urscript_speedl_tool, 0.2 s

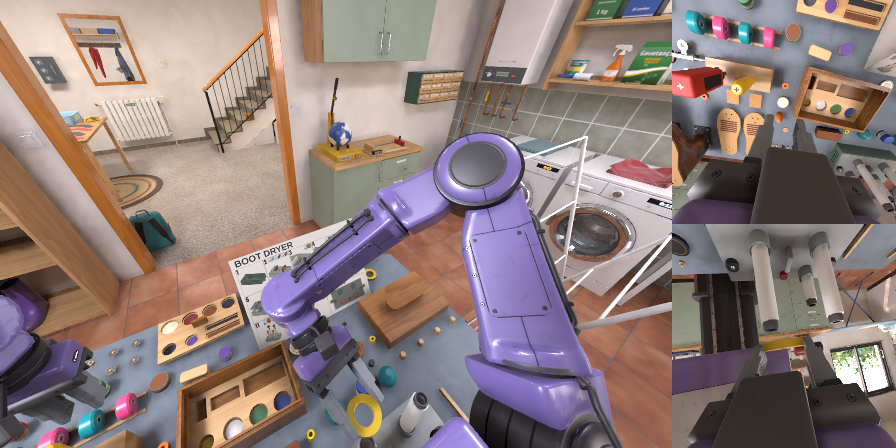R 42 460 124, 59 57 -58, 70 0 71, 54. L -404 449 129, 0 100 0, 86 0 50, 30. Base. Camera 743, 0 59 80, 100 0 0

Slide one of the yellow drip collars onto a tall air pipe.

speedl(in_tool([0.006, -0.034, 0.070, 0.00, 0.00, 0.00]), a=5) # right
rq_move(134) # right
speedl(in_tool([0.000, 0.000, 0.000, 0.00, 0.00, 0.00]), a=5) # left
rq_move(174) # left
set_base([0.000, 0.000, 0.00])
